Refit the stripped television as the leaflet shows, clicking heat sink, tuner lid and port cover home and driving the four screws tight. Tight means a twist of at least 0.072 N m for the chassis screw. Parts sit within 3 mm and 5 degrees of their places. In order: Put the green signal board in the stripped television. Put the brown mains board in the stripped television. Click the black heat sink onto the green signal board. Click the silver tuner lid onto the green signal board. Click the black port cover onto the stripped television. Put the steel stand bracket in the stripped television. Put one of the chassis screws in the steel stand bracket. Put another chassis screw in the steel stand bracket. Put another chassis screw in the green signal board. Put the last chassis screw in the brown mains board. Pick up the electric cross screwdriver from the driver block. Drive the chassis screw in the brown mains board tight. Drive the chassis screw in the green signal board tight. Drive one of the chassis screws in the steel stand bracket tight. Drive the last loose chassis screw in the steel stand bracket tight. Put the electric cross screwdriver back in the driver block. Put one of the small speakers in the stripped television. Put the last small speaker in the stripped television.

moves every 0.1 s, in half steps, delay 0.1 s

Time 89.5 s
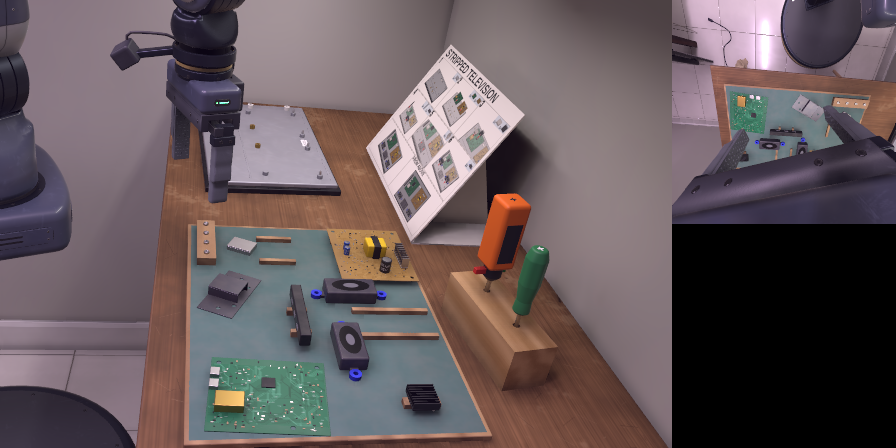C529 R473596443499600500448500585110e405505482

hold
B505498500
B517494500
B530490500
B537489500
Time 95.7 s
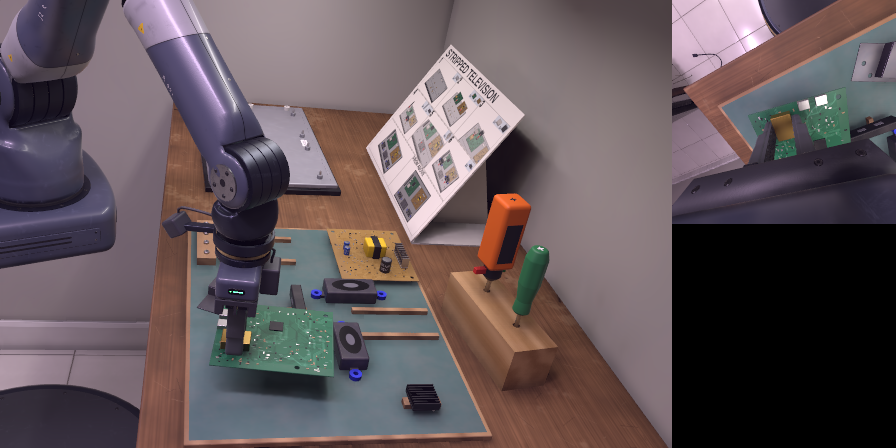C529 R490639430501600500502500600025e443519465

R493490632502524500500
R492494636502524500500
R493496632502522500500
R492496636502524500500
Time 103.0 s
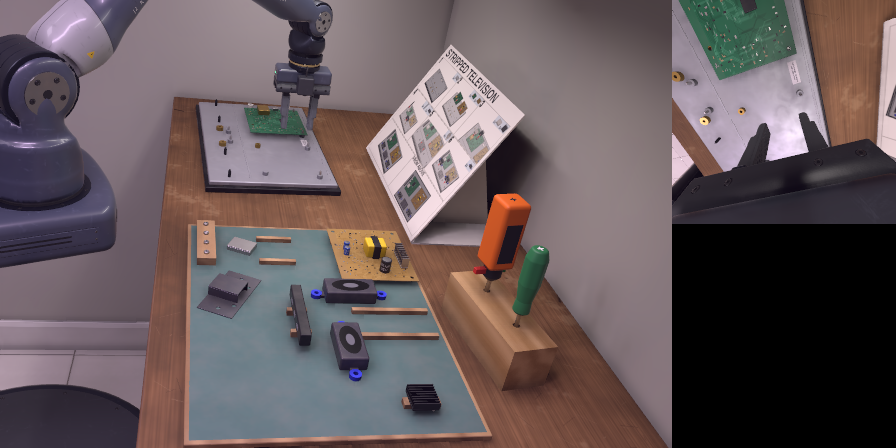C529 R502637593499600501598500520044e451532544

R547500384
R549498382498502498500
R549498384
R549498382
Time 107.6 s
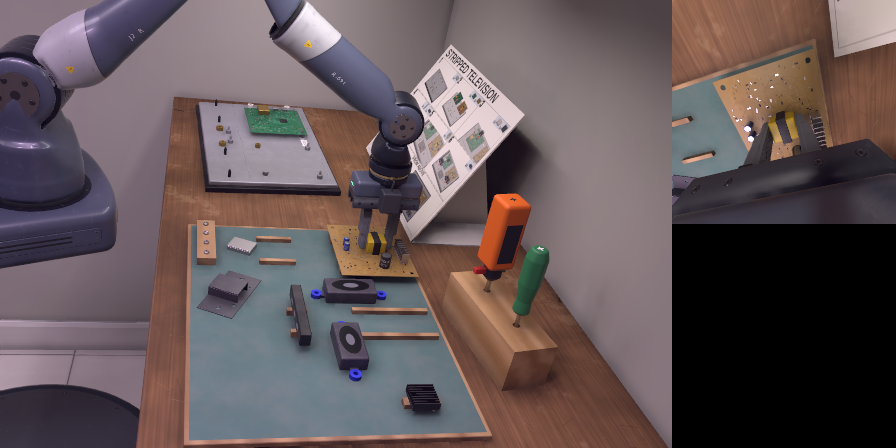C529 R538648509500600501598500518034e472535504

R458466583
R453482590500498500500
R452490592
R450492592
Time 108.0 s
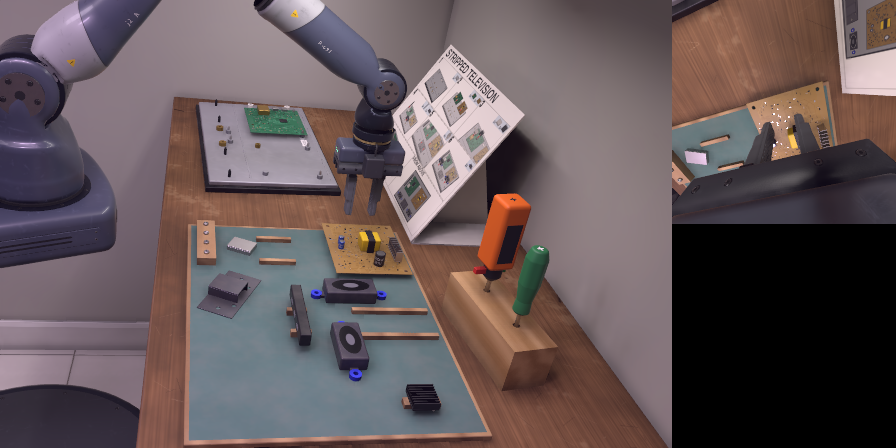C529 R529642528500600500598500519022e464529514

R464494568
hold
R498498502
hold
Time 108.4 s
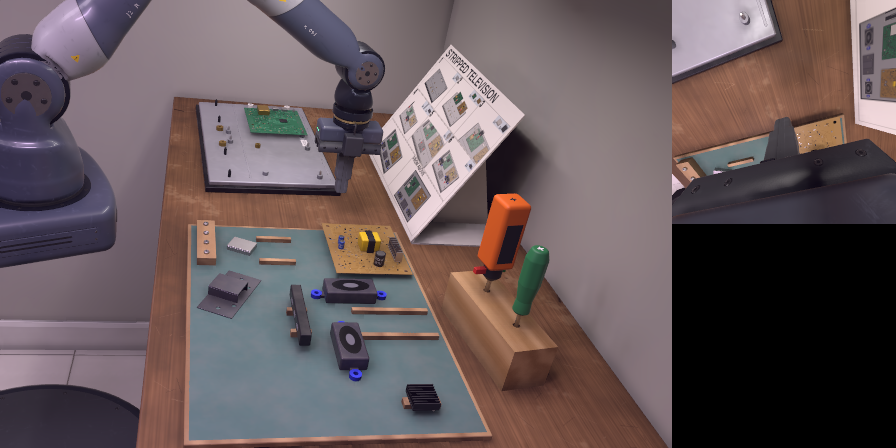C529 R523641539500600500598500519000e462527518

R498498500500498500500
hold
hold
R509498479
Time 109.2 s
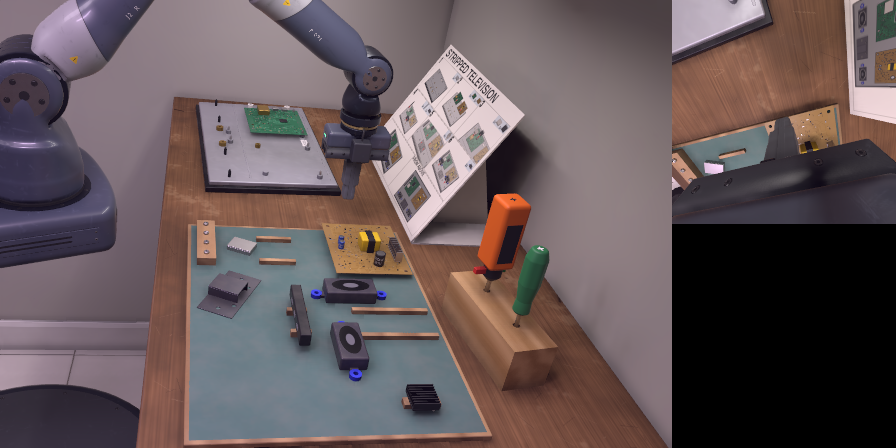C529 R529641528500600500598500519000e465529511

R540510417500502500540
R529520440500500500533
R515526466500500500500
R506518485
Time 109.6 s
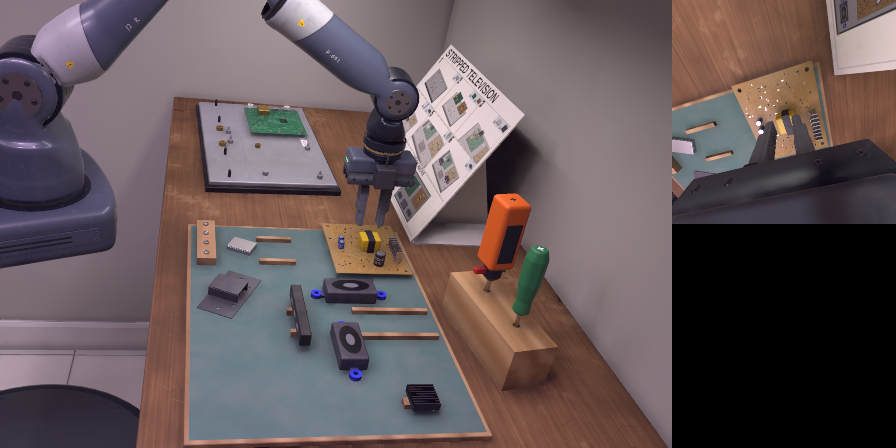C529 R537644513499600501598500518033e471534505

R501506496
hold
hold
R498510500
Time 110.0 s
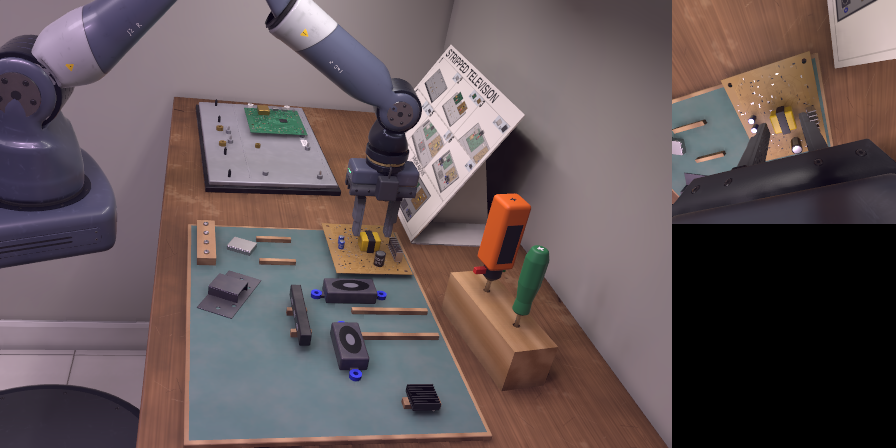C529 R537646512500600501598500518044e471535504

R498520502
R496522501
R496518499
R498510500
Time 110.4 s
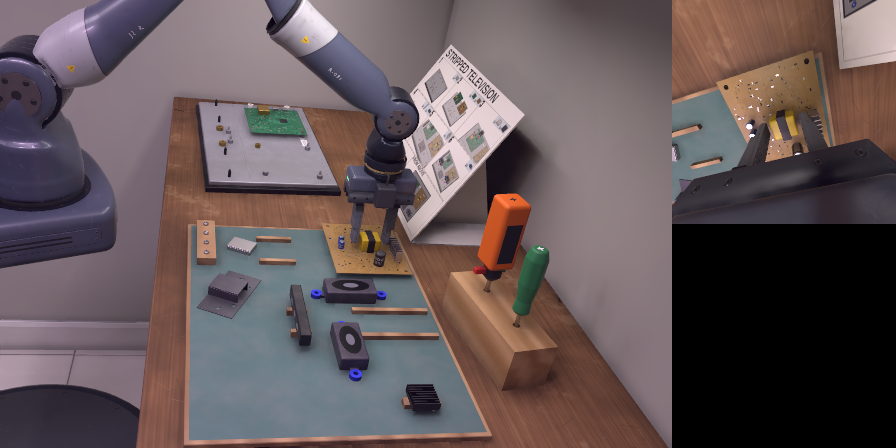C529 R537651512500600501598500518044e473537505

hold
hold
hold
R498498498500500500460
R498498498500500500460
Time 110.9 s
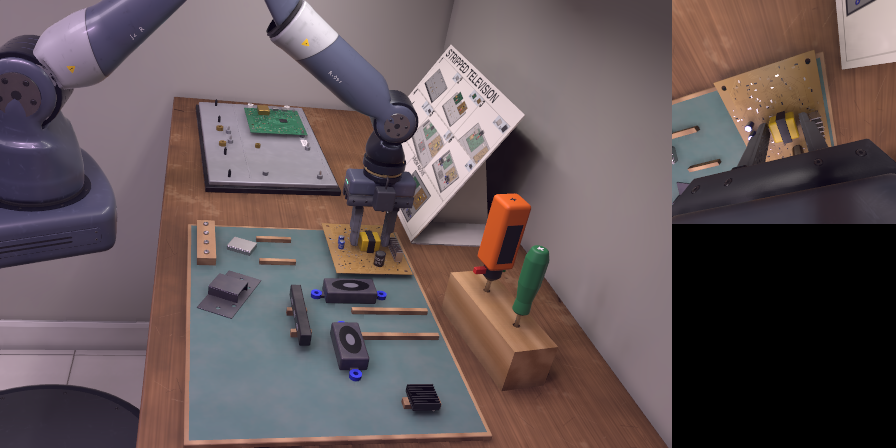C529 R537651512499600501598500518042e473537505

R498498500500500500460
R498498500500500500466
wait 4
R497484504
R492470511
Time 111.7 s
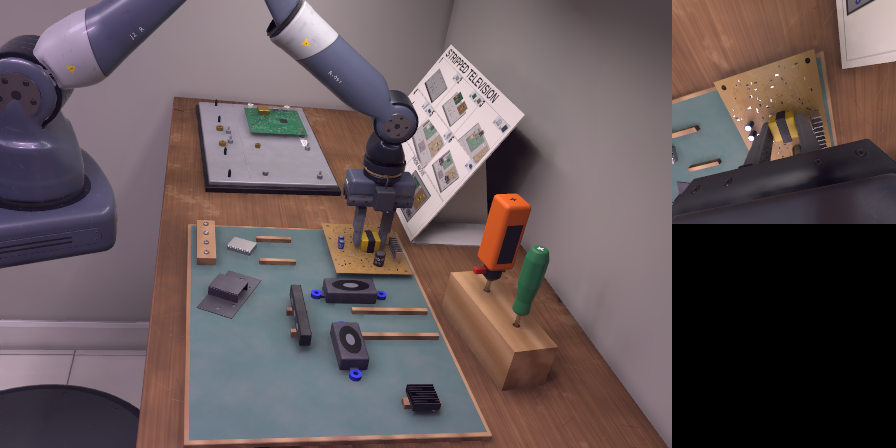C529 R537651512499600501598501518033e473536505

R478462539
R464466569500498500500
R453476590
R450486596
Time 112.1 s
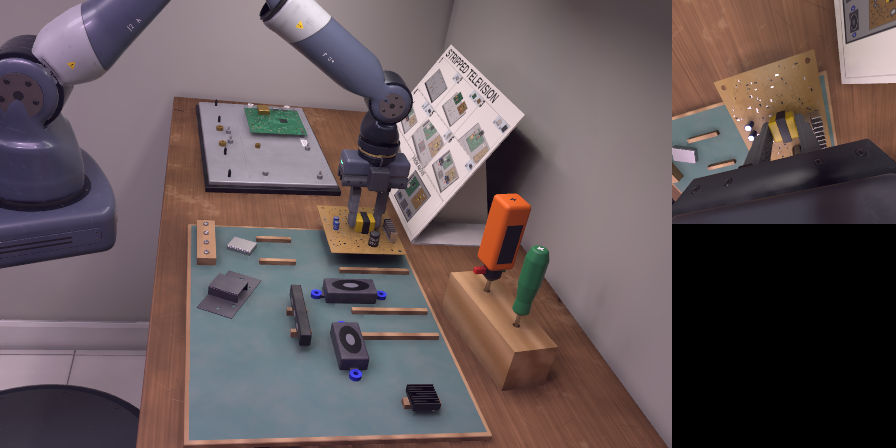C529 R531644523500600501598500519033e467531511

R449490600500498500500
R449490598
R449490598
R450492596
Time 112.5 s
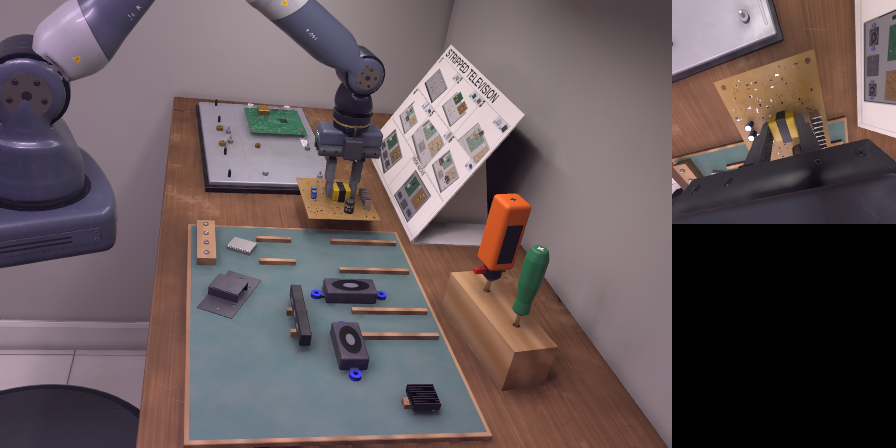C529 R520642544500600500598500520033e460527522

R449492598500498500500
R450490596
R450490596502498500500
R450492596
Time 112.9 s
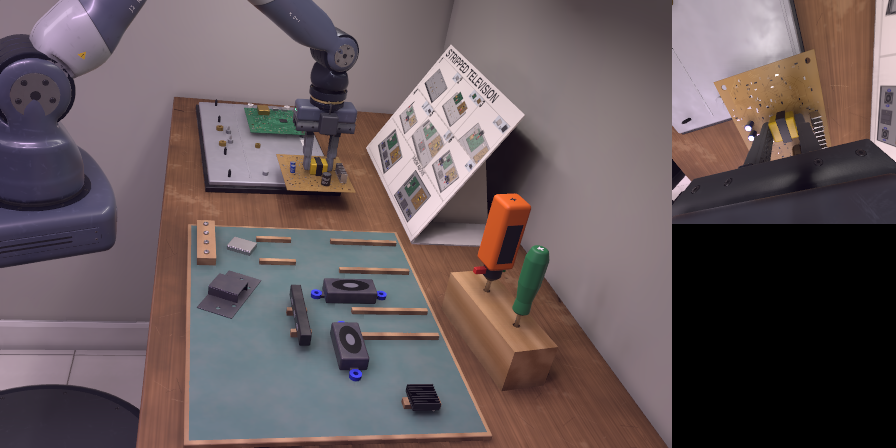C529 R509641566500600500598500521033e454527533

R450496594
R455504584500498500500
R469516558
R484522526
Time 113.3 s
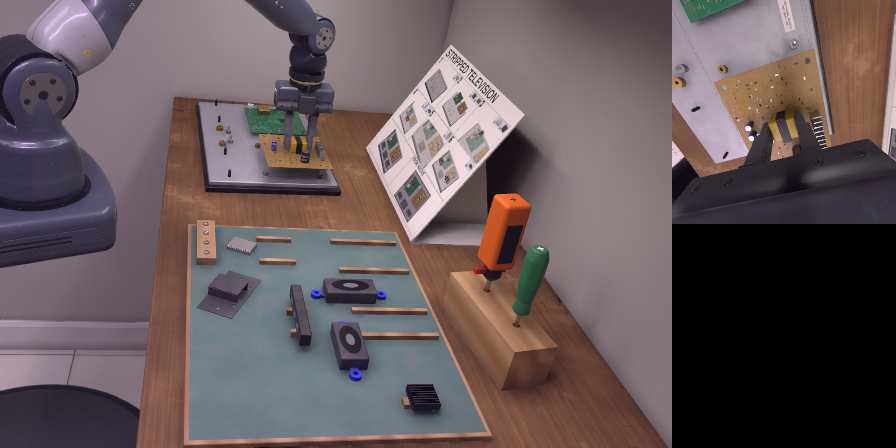C529 R499641586500600500598500522033e450530542

R495514507
hold
hold
hold
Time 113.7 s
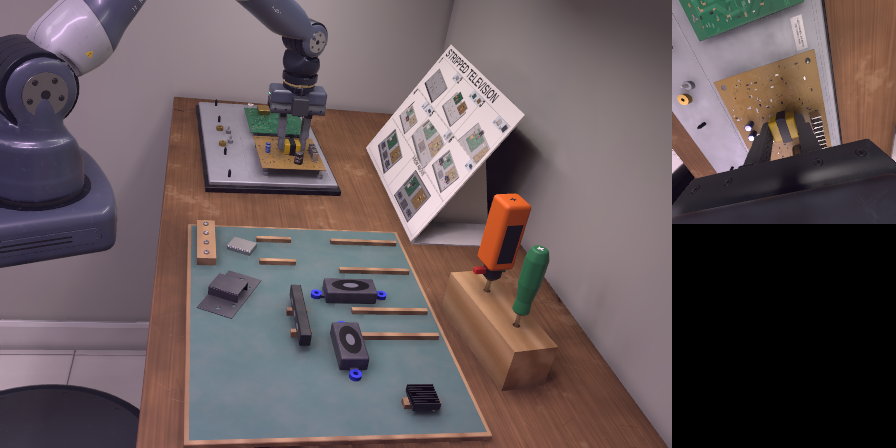C529 R498644588500600500598500522033e451531543

hold
hold
R501496496
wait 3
R498498498
R499502496
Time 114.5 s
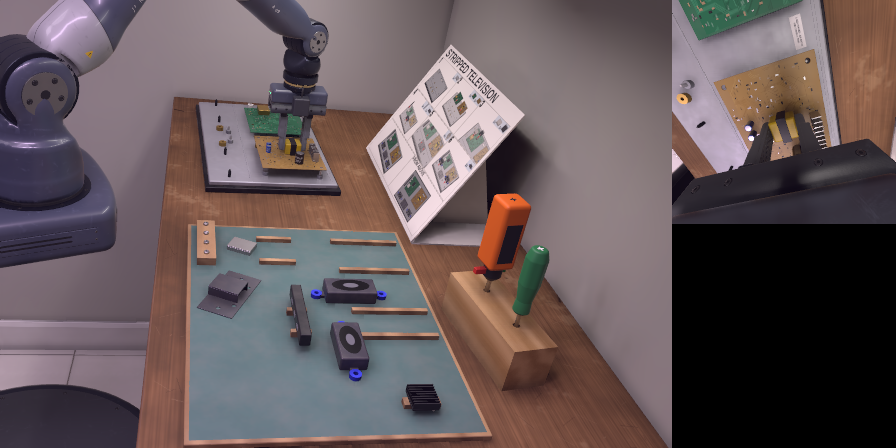C529 R498644587500600500598500522033e451531543

R499506496
R498508498
R498508498
R498508498
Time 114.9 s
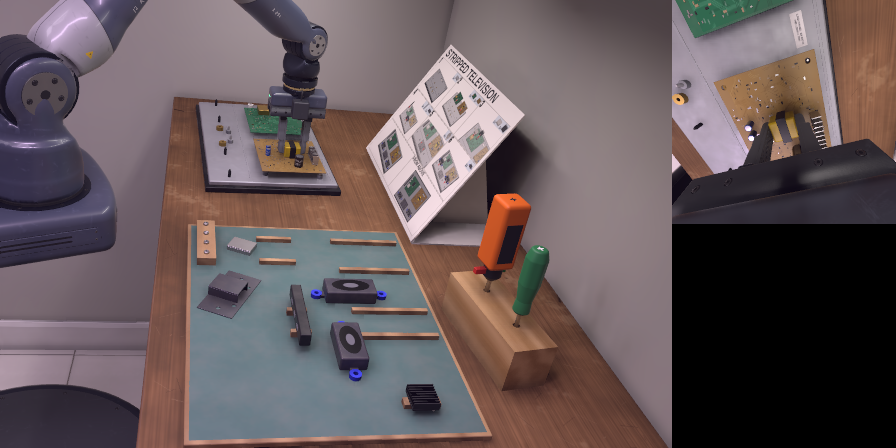C529 R498646587500600500598500522033e452532544

R498506498
hold
hold
R500498498500500500512
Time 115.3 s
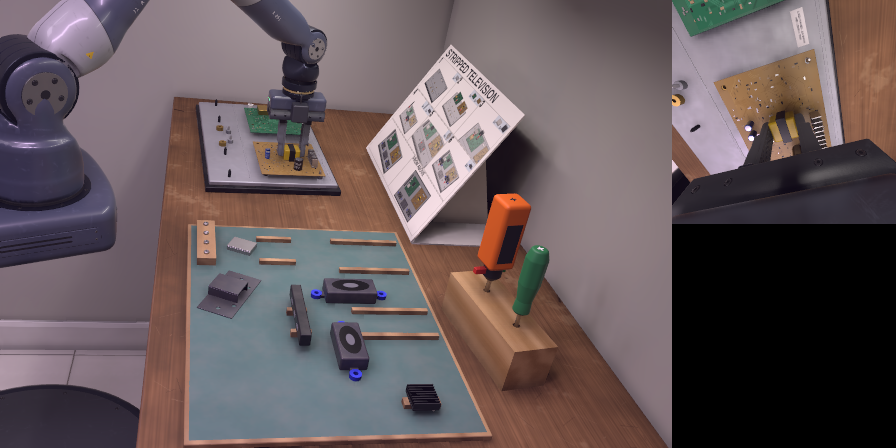C529 R498648587500600500598500522033e452532544

hold
hold
R498500498
hold
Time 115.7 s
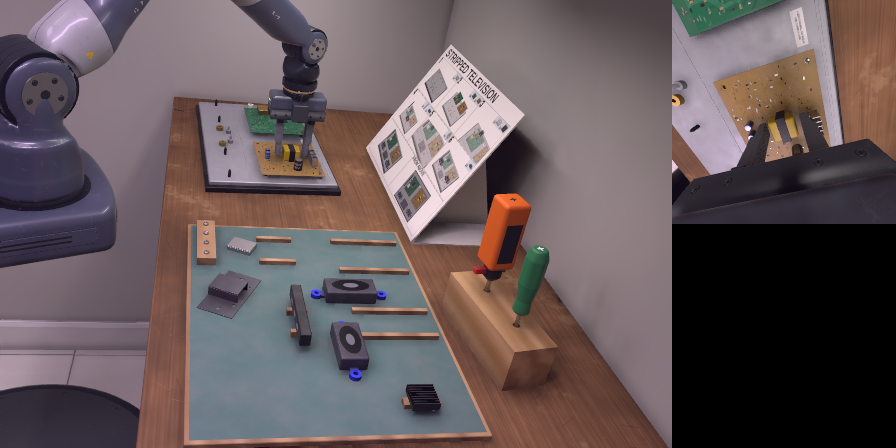C529 R498648587500600500598500522045e452532544

hold
hold
R498490498
R501478496
R502456486
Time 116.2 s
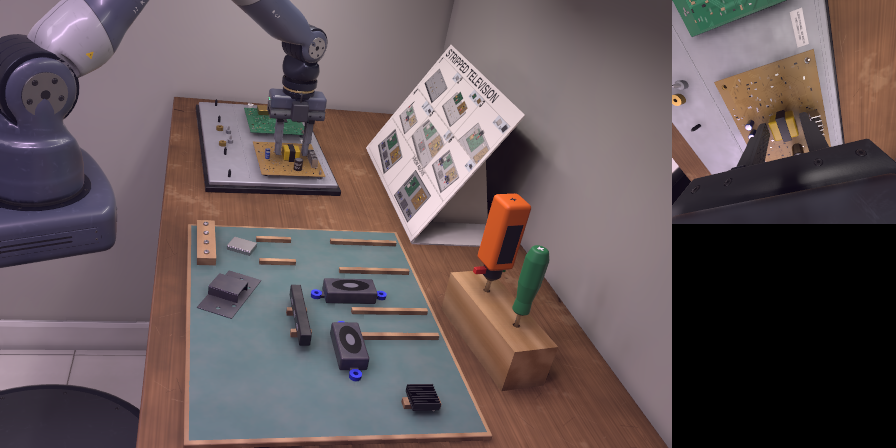C529 R498646587500600500598500522045e451531543

R508440471
R519440436
R528454401
R535472382500502500500
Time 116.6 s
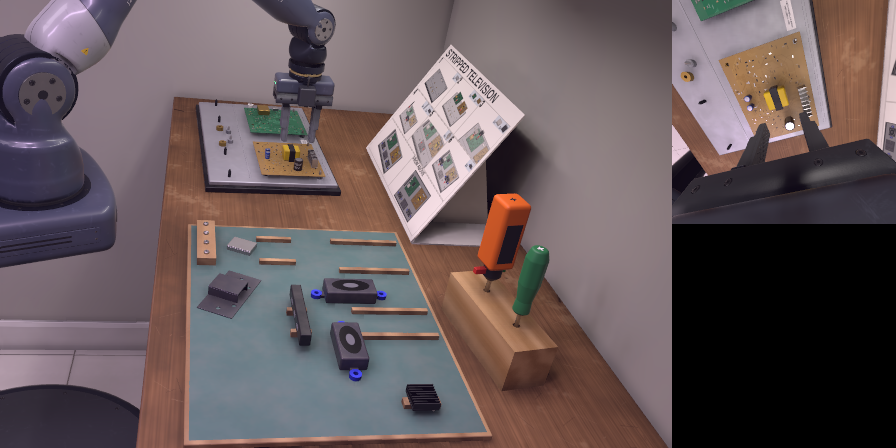C529 R502634574500600500598500522045e449523533

R538488376500502500505
R538498376
R538502376
R536502376
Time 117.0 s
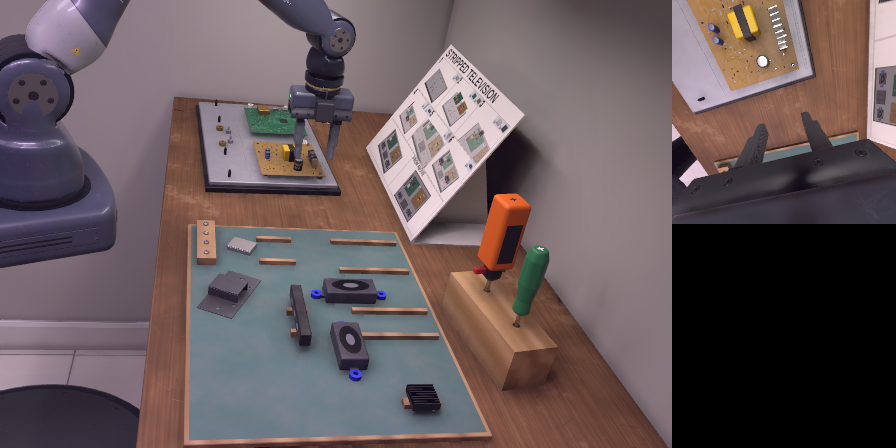C529 R511633547499600501598500521050e452520520

R536502376
R536502378500502500500
R538502374
R538502376
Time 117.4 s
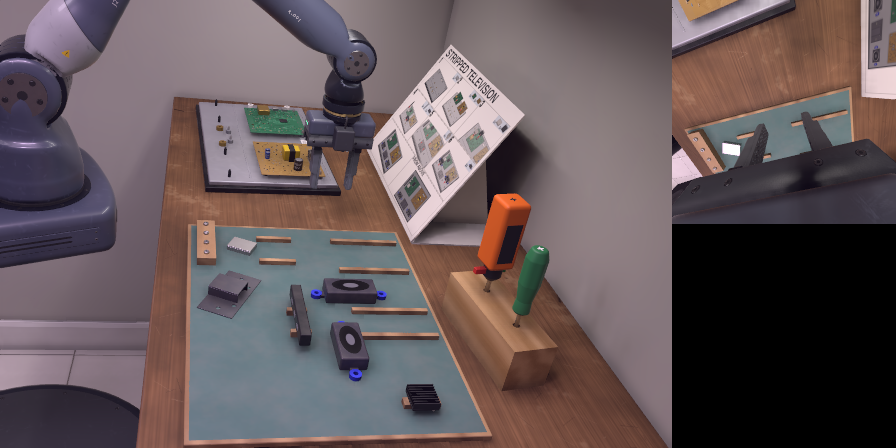C529 R520634520499600501598501520050e456520507

R538502376
R536502378498502498500
R538502378
R538502378
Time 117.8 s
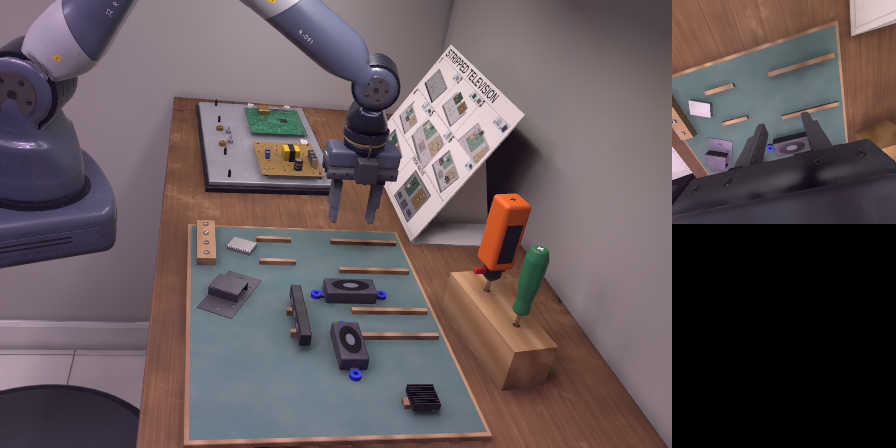C529 R528634493500600501598500519050e461524495

R536500378
R536500376
R538502380
R538502376498502500500
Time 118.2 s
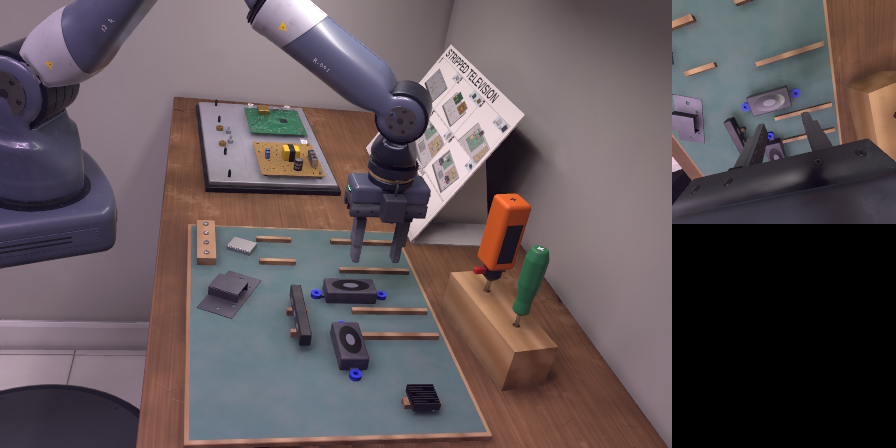C529 R537635466500600501598500519050e467532482

R536502378
R536504376
R538508376
R535520384500502500500
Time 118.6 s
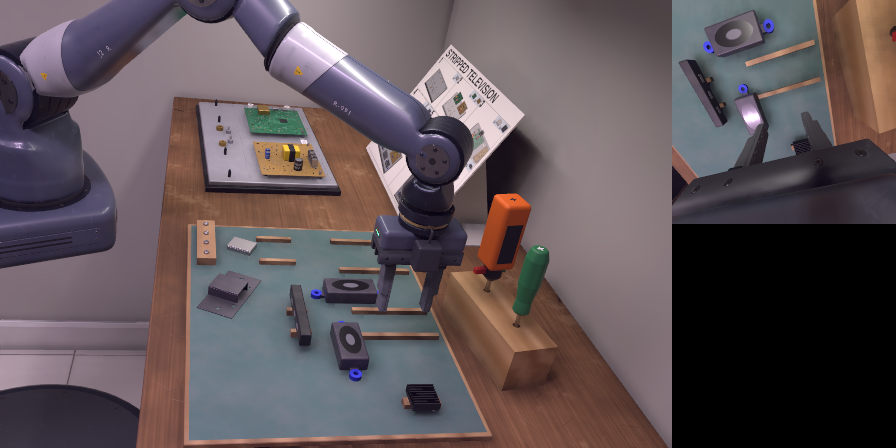C529 R546636439500600501598500519050e473545468

R534536392
R523550423
R513556455
R507542481
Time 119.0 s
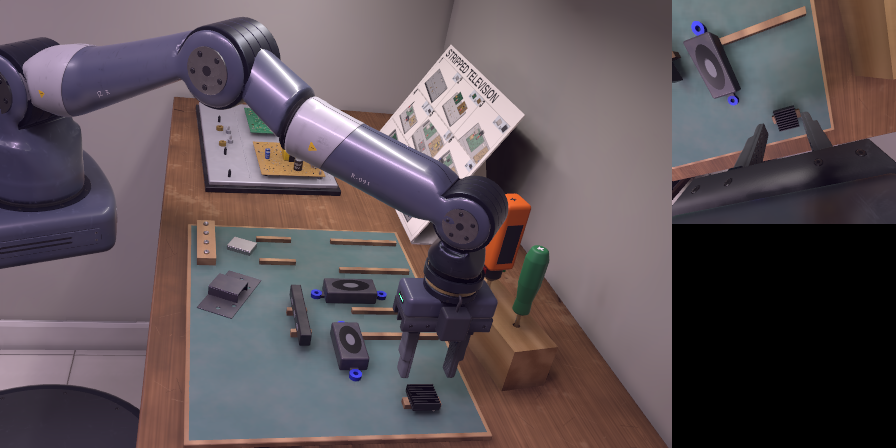C529 R551647421499600502598501518050e479567457

R503522494
R500508500
hold
hold
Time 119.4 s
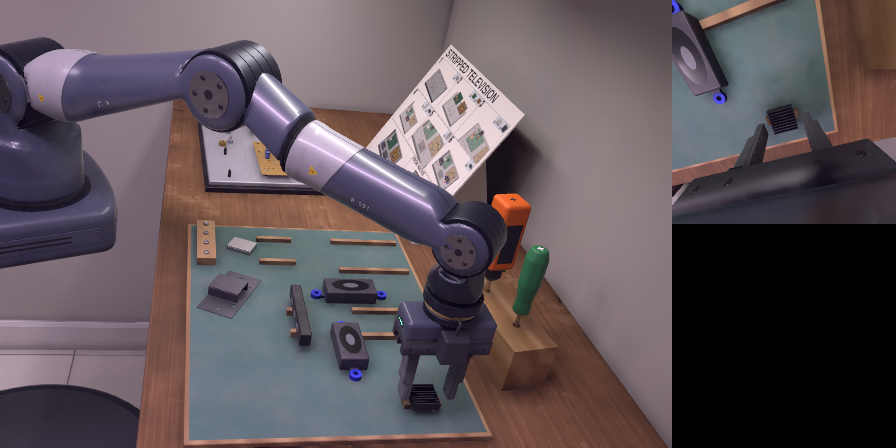C529 R552650420499600501598500518050e479569457

hold
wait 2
R497498504
R497498506
hold
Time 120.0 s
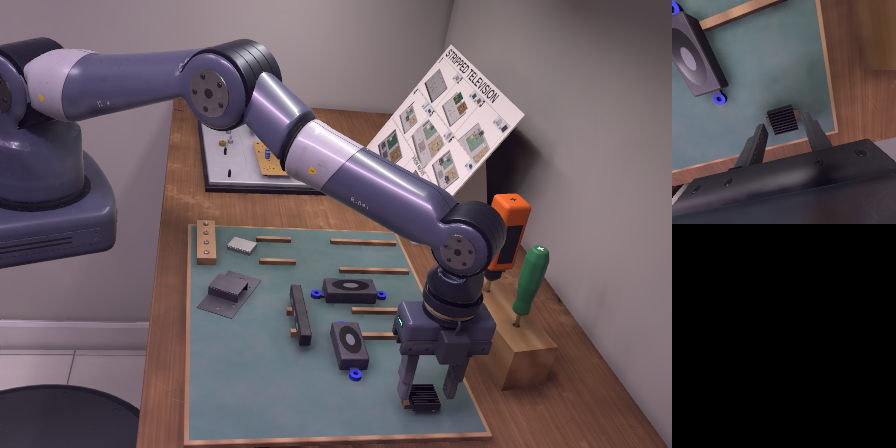C529 R552650420499600501598500518050e479569457

hold
hold
R498508502
R497518504
R498514502
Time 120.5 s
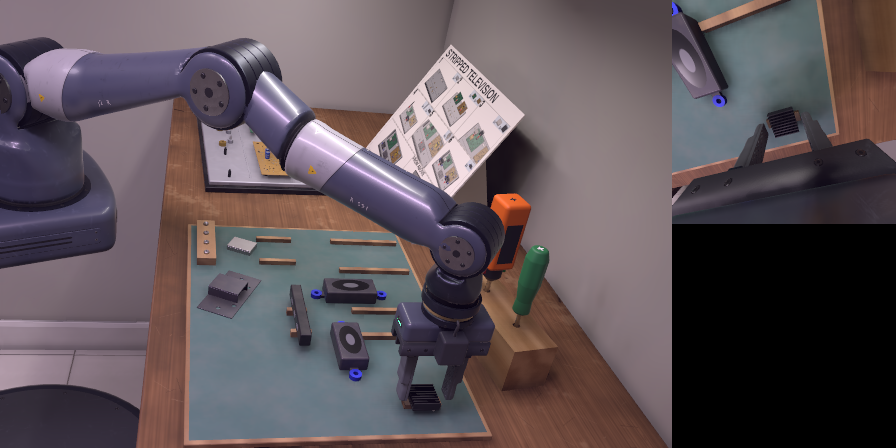C529 R552652421500600501598500518050e480569457

hold
hold
hold
R498498502500500500460
R498498502500500500460
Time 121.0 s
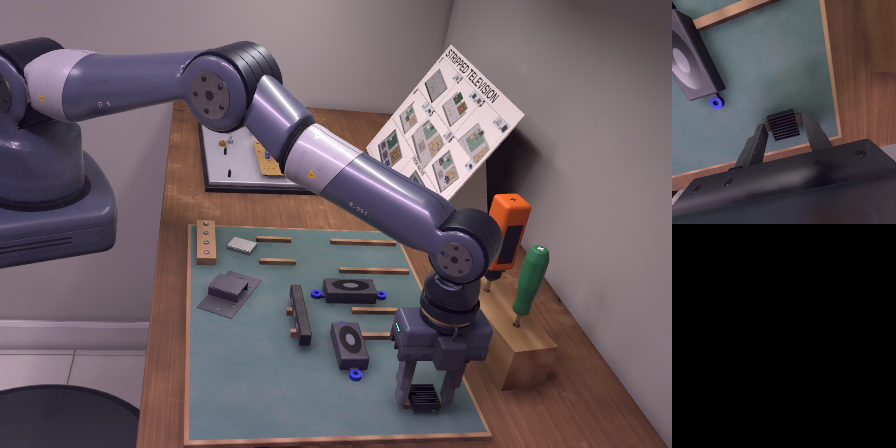C529 R552653421499600501598500518045e480570457

R498498502500500500460
R498498502500500500464
hold
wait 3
R498490500
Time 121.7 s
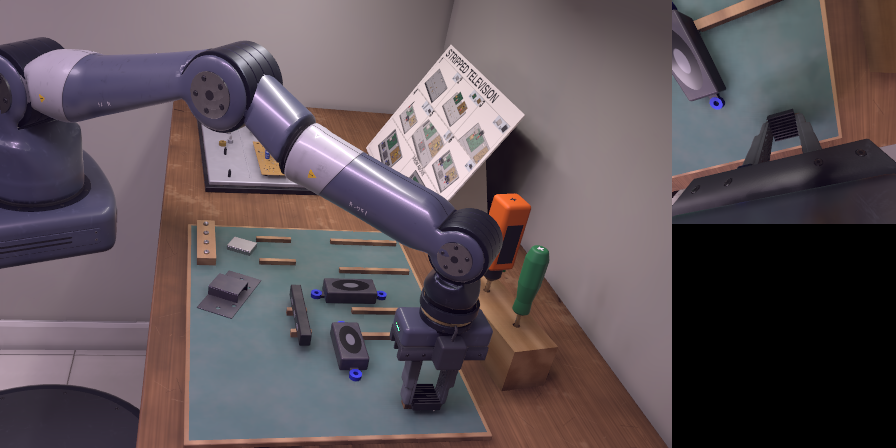C529 R552653421499600501598500518034e480570457

R498480502
R497460510
R493444523
R483438560
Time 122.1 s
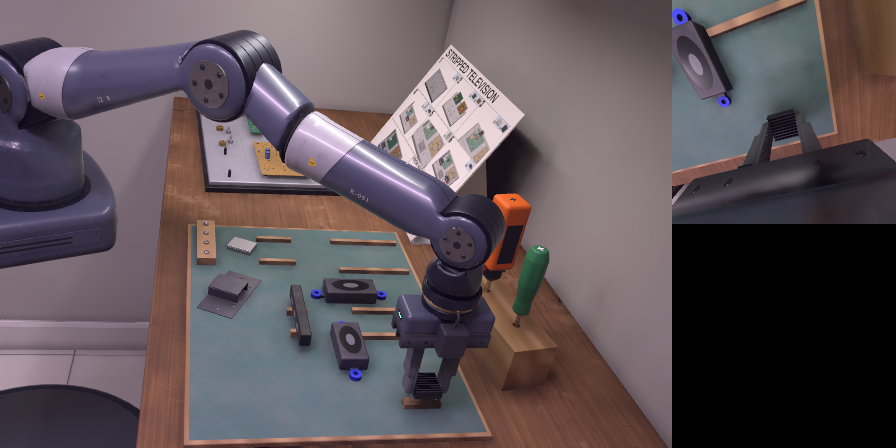C529 R551645423499600501598500518034e478563459

R472444597
R466464622
R463484628500498500500
R463494630
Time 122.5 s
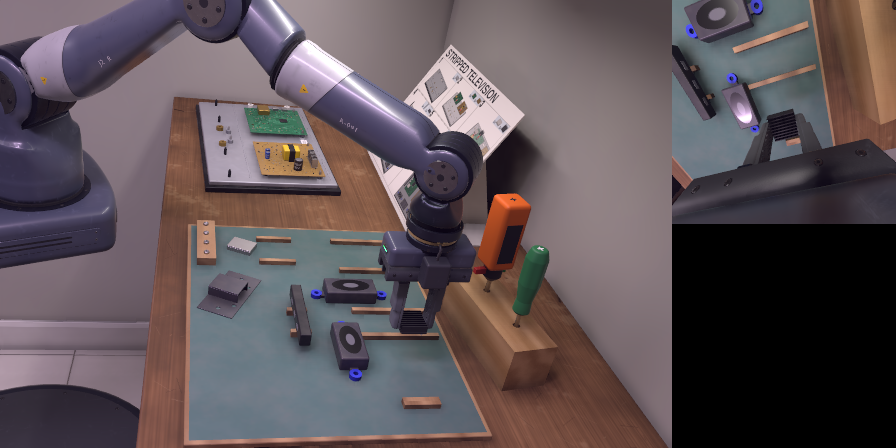C529 R544638447500600500598500519034e473542472

R463496628
R463500628
R463500628
R463498628
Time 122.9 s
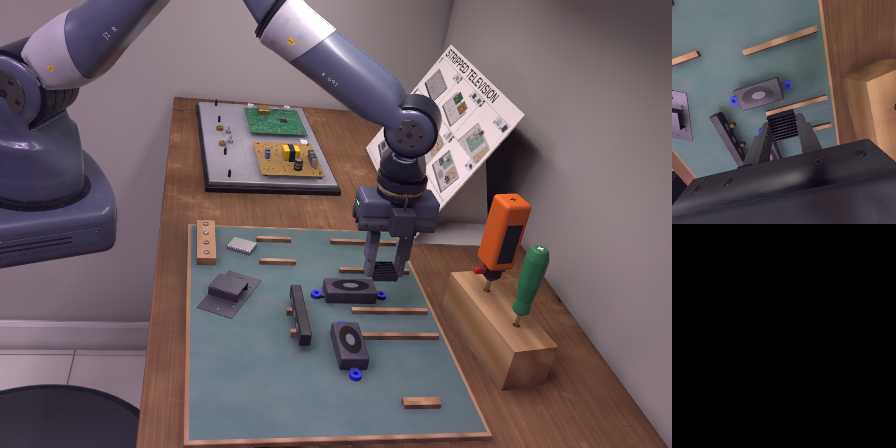C529 R536637475500600500598500519034e467531486

R465498630
R465498628
R463500628
R463500630502498500500
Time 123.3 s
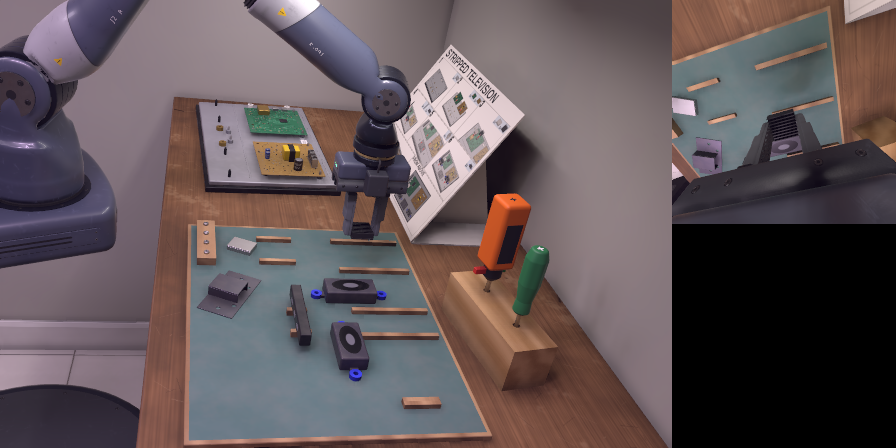C529 R528637504500600500598500519034e463525500

R466498626
R463498630
R466500626
R466500626500498500500
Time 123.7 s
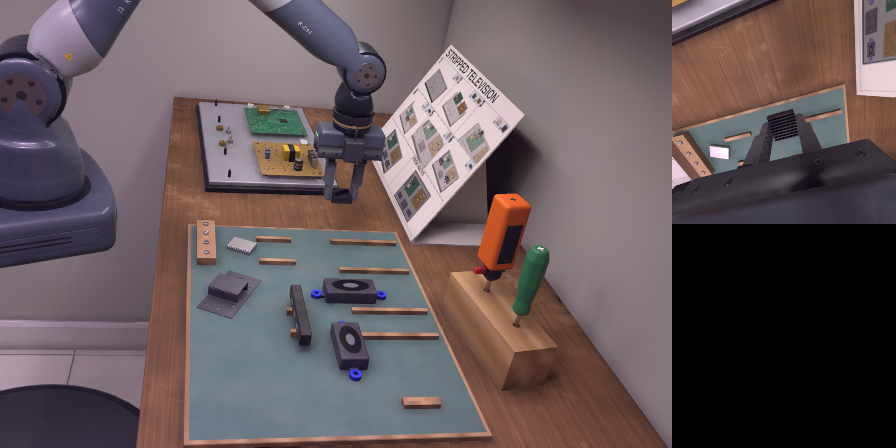C529 R520638532500600500598500519034e459524514

R465498628
R463498628
R463500628
R466500626
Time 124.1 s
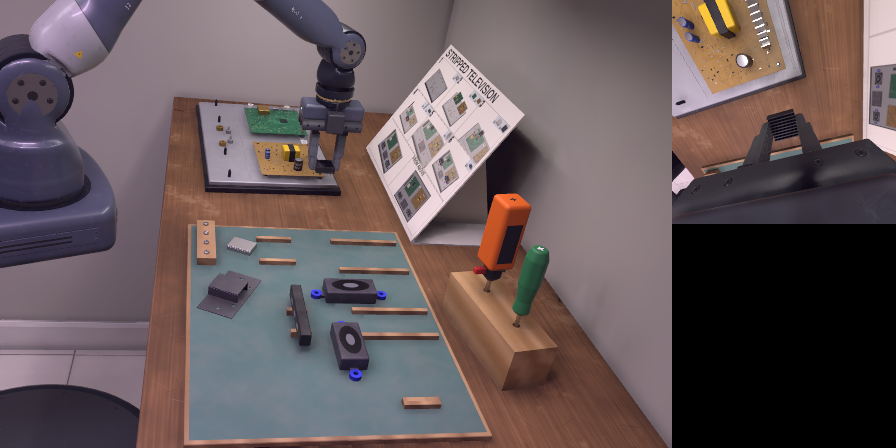C529 R512638560500600500598500520034e455525528

R465498628
R463498628
R464498626
R463498628502498500500
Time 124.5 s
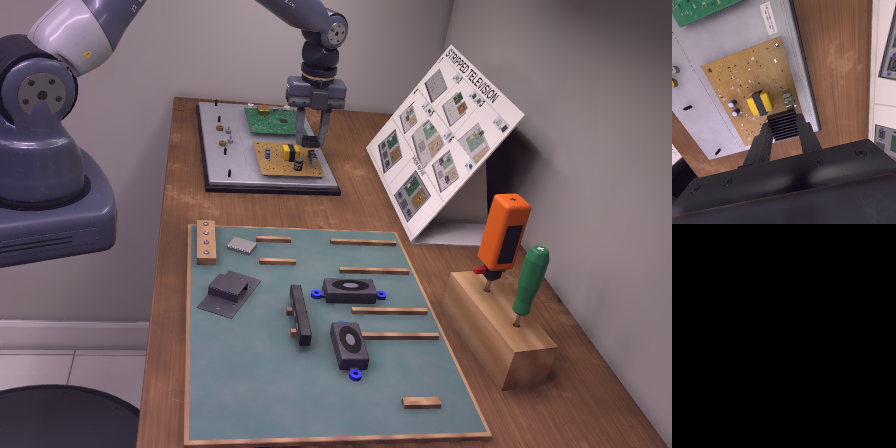C529 R503638592500600500598500520034e452531542

R463498628
R465500626
R466500622
R466504624
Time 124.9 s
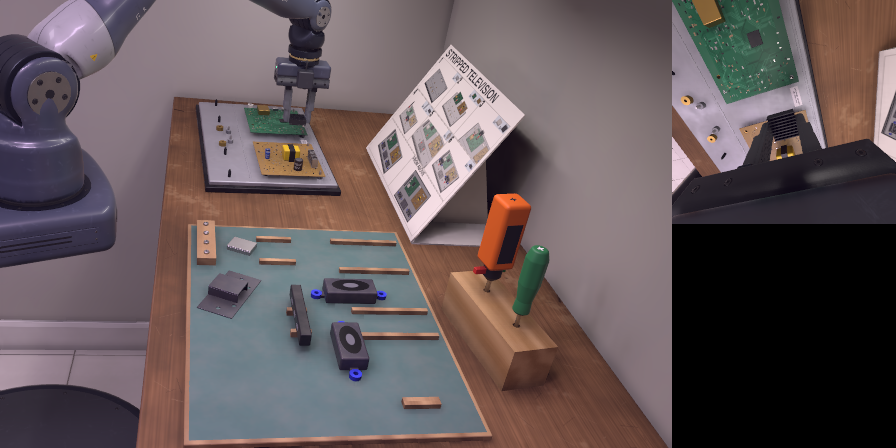C529 R497638617500600500598500521034e449542557

R467510616
R473524591500498500500
R484532556
R492530527
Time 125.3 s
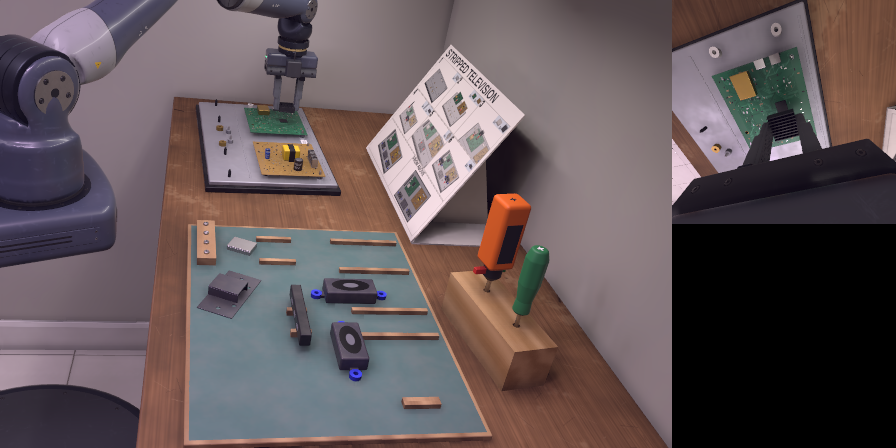C529 R491643637500600499598500522034e448559569

R499518508
R500506498
R501500496
hold
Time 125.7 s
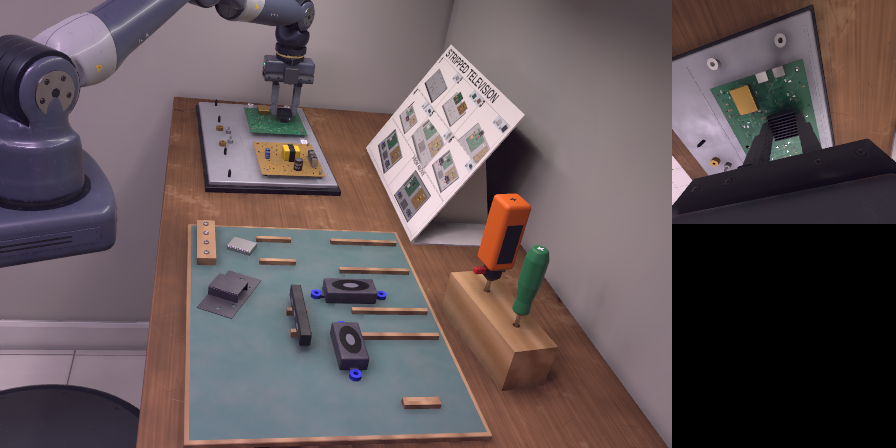C529 R490646638500600500598500522034e448561570

R500498498
hold
R501502496
R501506496
R501510496
R501510496
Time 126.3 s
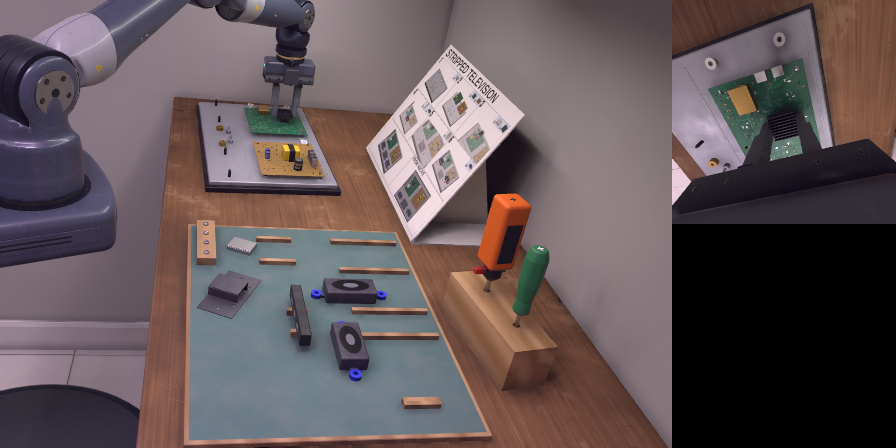C529 R491647638500600500598500522034e448562570

hold
hold
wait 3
R501498496
R501498494
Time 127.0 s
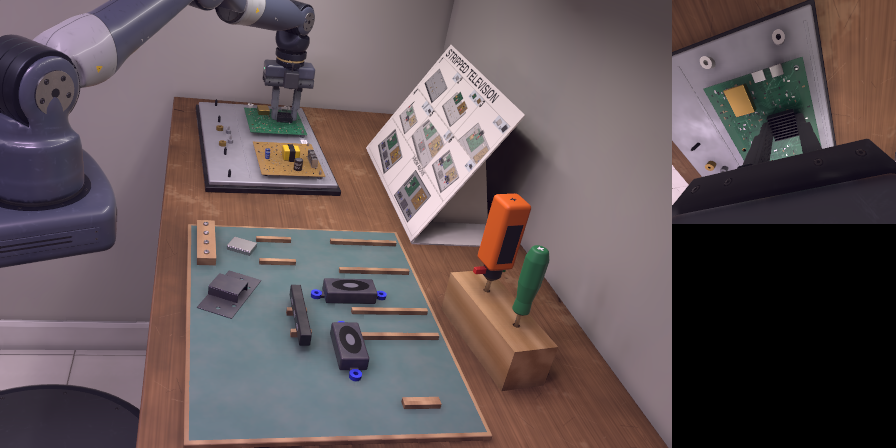C529 R491648638500600500598500522034e448562570

hold
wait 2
R500506498
R500512498
R500520498
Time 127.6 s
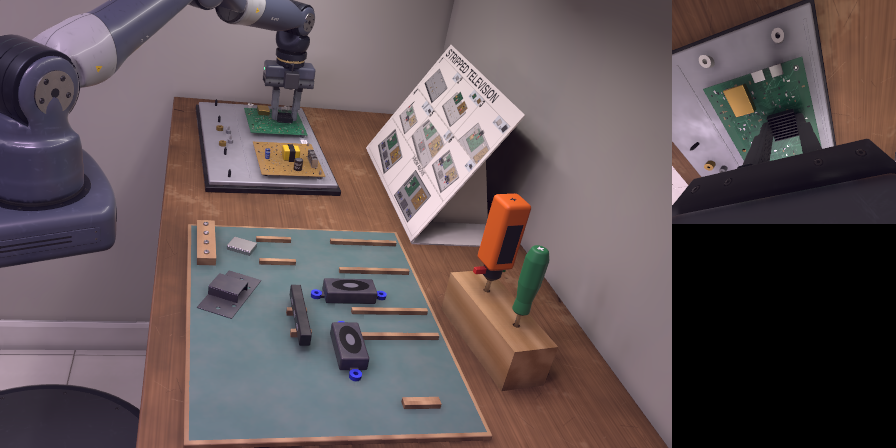C529 R491648638500600500598500522034e448562570

R500526498
hold
R501528496
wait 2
R501534496
R501538496
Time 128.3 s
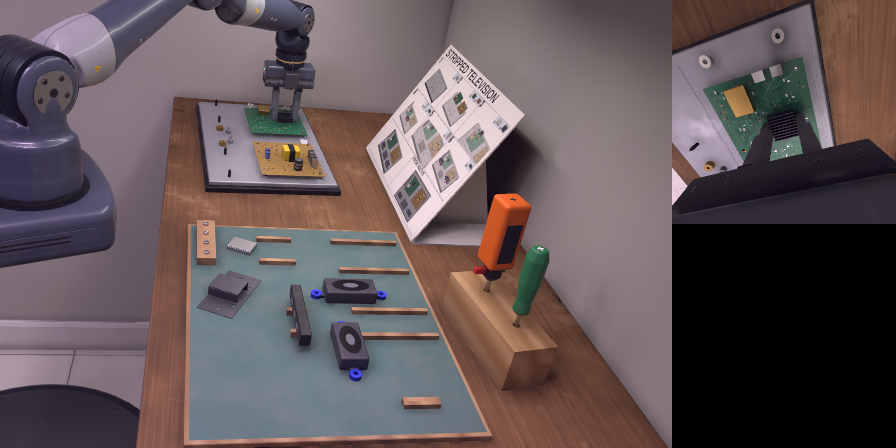C529 R491648638500600500598500522034e448562570

hold
R500538498
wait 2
R501518496
R501500496498500500512
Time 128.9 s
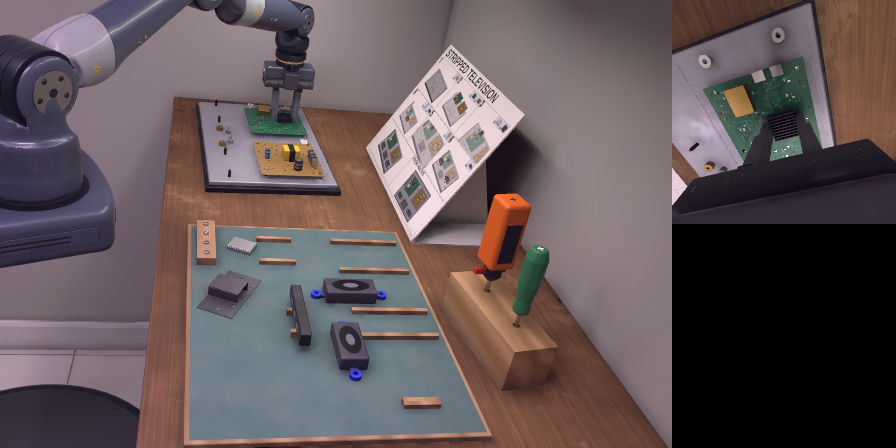C529 R491649638500600500598500522034e448562570

R501496496
hold
R498496498
hold
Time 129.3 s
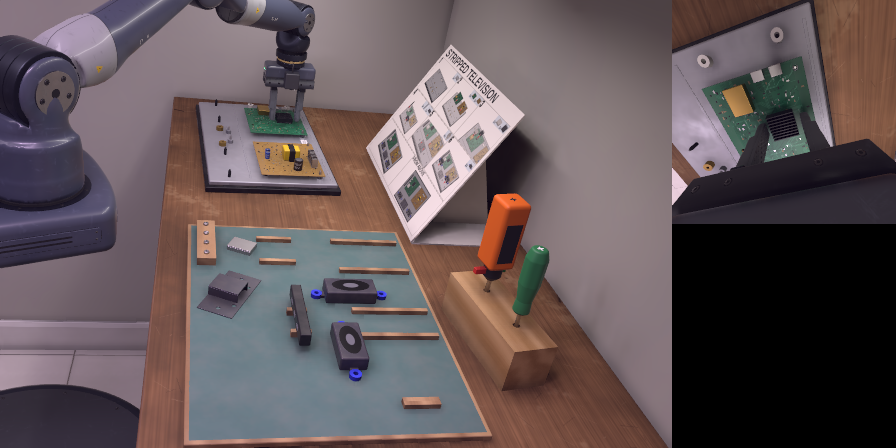C529 R491648638500600500598500522046e448562570

hold
hold
R499486496
R499474490
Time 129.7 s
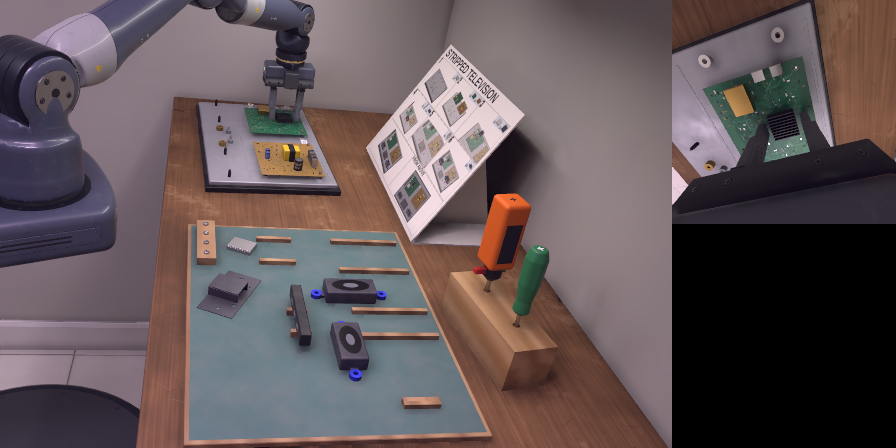C529 R491647638500600499598500522046e448561570

R497456463500492500500
R496446433500484500500
R492456400502478500500
R490478375500472500500
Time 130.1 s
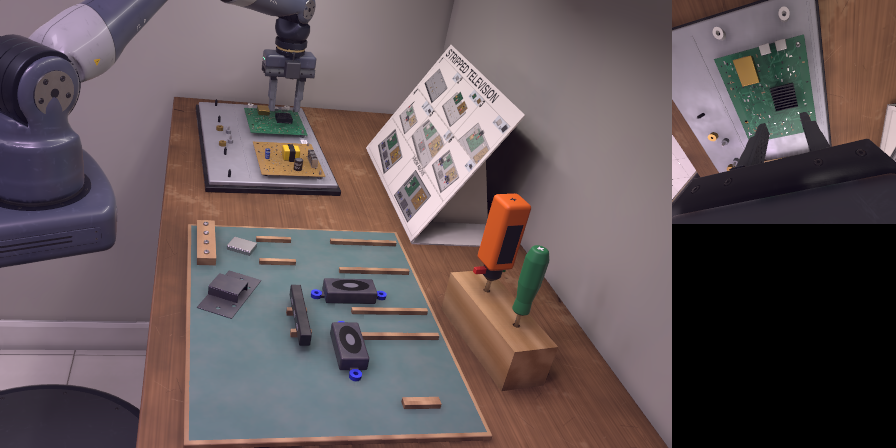C529 R490638624500600500595500532046e446544561

R490494363500470500500
R489504367500470500500
R489508365500470500500
R489506365498470500500
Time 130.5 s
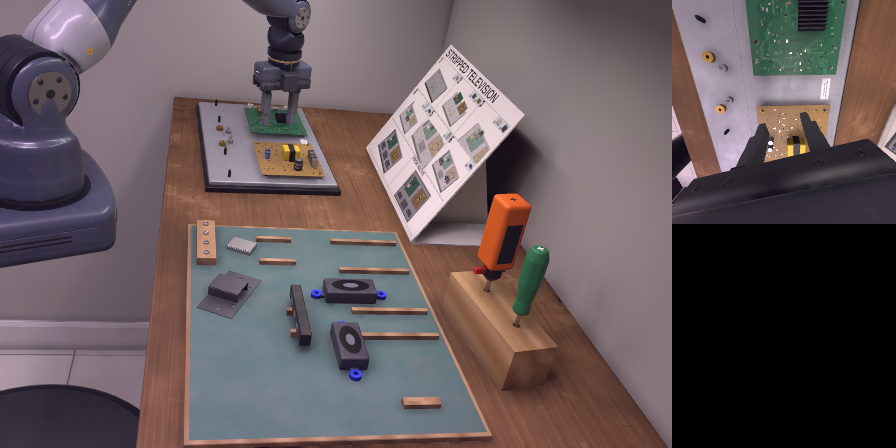C529 R488638595501600501585499553046e444527545

R489508365498470502500
R490508363498470502500
R490508363500470500500
R489508365500470500500
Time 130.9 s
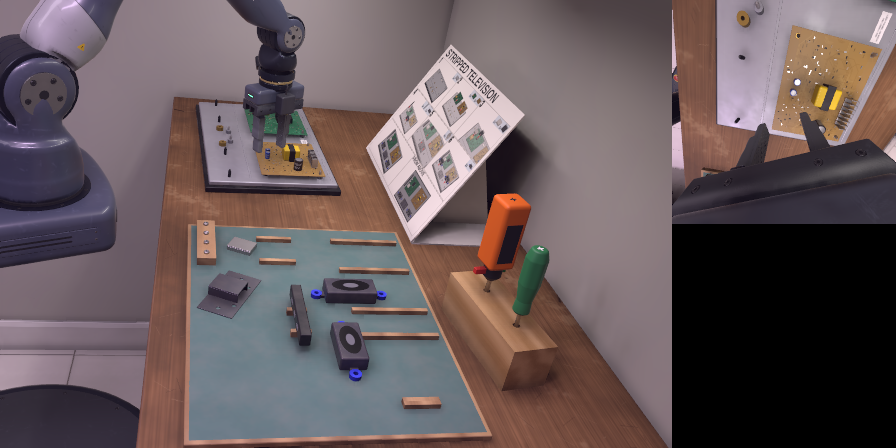C529 R486640566500600501571499571046e443518530

R489508365498470500500
R489508365498470500500
R490508363498468500500
R491508367498470500500
